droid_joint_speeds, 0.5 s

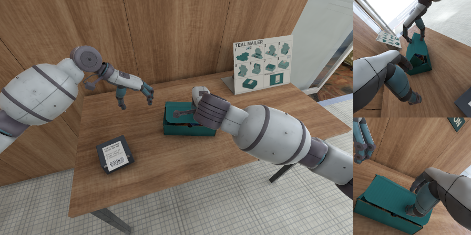R joints 70 39 -64 124 8 -86 70, 691 -62 963, 33 0 -94, 94 -2 33, 50, tips 21 21 153, 30 90 154, 6 93 154. L joints 68 48 -41 102 85 -73 -35, 701 200 974, 5 -2 -100, -32 95 -4, 92, tips 21 -2 153, 30 -114 154, 6 -114 154. Torso joints 487. Base. Head 2 48. Camera 190 3 1450, 67 3 -74, 4 -100 0

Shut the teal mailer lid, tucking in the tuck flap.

[-0.01, 0.00, -0.01, 0.00, -0.02, 0.01, 0.00, 0.60, 0.000, 0.002, 0.001, 0.000, 0.007, 0.001, 0.000, 0.001, 0.001, 0.01, -0.01, 0.00, -0.01, 0.00, -0.02, 0.00, 0.23, 0.000, 0.000, 0.000, 0.000, 0.000, 0.000, 0.000, 0.000, 0.000, 0.000, 0.000, 0.000, 0.000, 0.00, 0.00]
